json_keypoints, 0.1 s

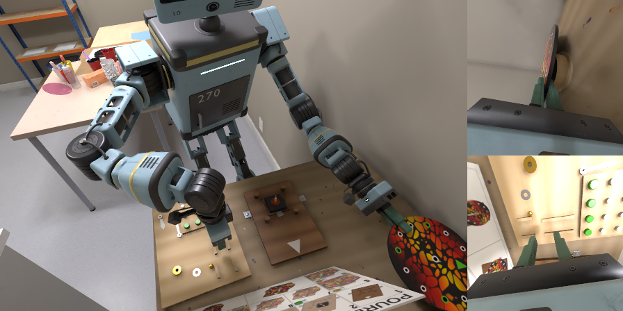R 560 -275 85, 0 1 -100, -99 13 0, 34. L 800 152 69, 97 -2 -25, -25 0 -97, 7. Base. Camera 873 -361 685, -65 33 -69, 51 85 -8
{"right": {"points": [559.6, -276.1, 205.0, 586.8, -279.0, 85.1, 533.6, -272.0, 84.9]}, "left": {"points": [684.1, 154.3, 99.0, 796.9, 152.4, 56.0, 803.6, 152.4, 81.9]}, "base": [0.0, 0.0, 0.000]}

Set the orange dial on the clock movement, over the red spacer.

{"right": {"points": [569.5, -335.3, 203.0, 596.7, -337.5, 83.1, 543.3, -331.9, 82.9]}, "left": {"points": [683.8, 153.3, 98.9, 796.8, 152.3, 56.4, 803.5, 152.4, 83.2]}, "base": [-0.1, 0.0, 0.000]}
